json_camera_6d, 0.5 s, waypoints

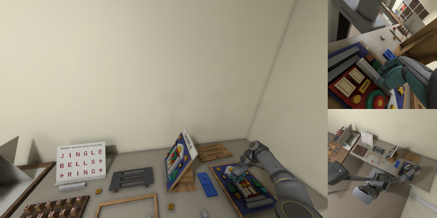R 397 397 598, 8 93 35, -98 14 -14, 9, tips 13 29 104, 20 51 105, 6 50 105. Base. Camera 642, 0 -92 -39
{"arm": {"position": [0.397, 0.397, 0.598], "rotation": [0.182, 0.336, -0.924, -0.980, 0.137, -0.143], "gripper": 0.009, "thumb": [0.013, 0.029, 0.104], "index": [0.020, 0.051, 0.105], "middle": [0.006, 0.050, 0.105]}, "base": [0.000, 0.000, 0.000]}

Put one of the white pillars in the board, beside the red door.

{"arm": {"position": [0.397, 0.402, 0.603], "rotation": [0.181, 0.372, -0.911, -0.981, 0.134, -0.140], "gripper": 0.000, "thumb": [0.014, 0.045, 0.097], "index": [0.019, 0.043, 0.102], "middle": [0.005, 0.041, 0.101]}, "base": [0.000, -0.001, 0.000]}
